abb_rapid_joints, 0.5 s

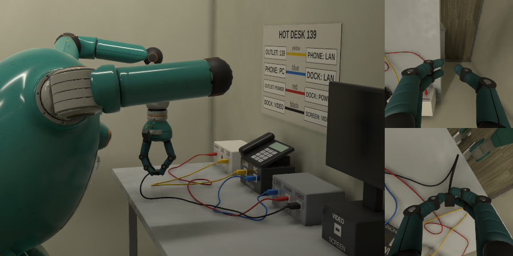R joints 120 27 -85 111 92 -79 -35, 332 75 82, -1 -1 -100, -82 58 1, 11, tips 0 -14 145, 12 10 146, -12 17 146. L joints 104 113 -84 104 105 -81 -76, 420 500 157, 1 0 -100, 1 100 0, 19, tips 0 19 146, 12 -17 146, -12 -17 147. Torso joints 390. Base. Camera -21 -1473 471, 28 95 -17, 96 -28 0
T_ROB_R: MoveAbsJ [119.8,26.7,-84.7,111.3,92.4,-79.3,-35.1], vmax, fine, tool0;
T_ROB_R: g_MoveTo 11.0;
T_ROB_R: Set_thumb [0.0,-14.4,144.7];
T_ROB_R: Set_index [11.5,10.5,146.0];
T_ROB_R: Set_middle [-11.5,17.0,146.3];
T_ROB_L: MoveAbsJ [104.2,112.8,-84.2,104.2,104.8,-80.6,-76.3], vmax, fine, tool0;
T_ROB_L: g_MoveTo 19.1;
T_ROB_L: Set_thumb [0.0,18.7,145.7];
T_ROB_L: Set_index [11.5,-17.5,146.4];
T_ROB_L: Set_middle [-11.5,-17.5,146.6];
Set_torso [390.2];
Set_base [0.0,0.0,0.0];

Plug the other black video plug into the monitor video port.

T_ROB_R: MoveAbsJ [119.0,30.7,-84.7,114.2,92.2,-79.3,-34.6], vmax, fine, tool0;
T_ROB_R: g_MoveTo 0.0;
T_ROB_R: Set_thumb [0.0,7.0,134.4];
T_ROB_R: Set_index [11.5,-6.0,138.5];
T_ROB_R: Set_middle [-11.5,-1.0,139.4];
T_ROB_L: MoveAbsJ [104.2,112.8,-84.2,104.3,104.8,-80.7,-76.2], vmax, fine, tool0;
T_ROB_L: g_MoveTo 19.4;
T_ROB_L: Set_thumb [0.0,19.0,145.8];
T_ROB_L: Set_index [11.5,-17.8,146.5];
T_ROB_L: Set_middle [-11.5,-17.0,146.9];
